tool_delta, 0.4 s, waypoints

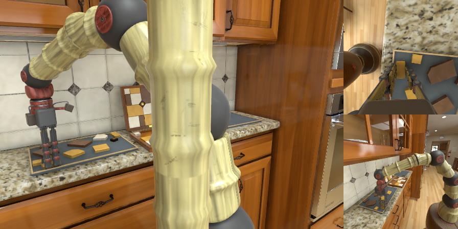R -414 316 706, 0 100 0, -67 -1 74, 28. Base. Camera 351, 0 23 97, 100 2 0

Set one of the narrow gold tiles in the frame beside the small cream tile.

R500500497500500500493 B500500500
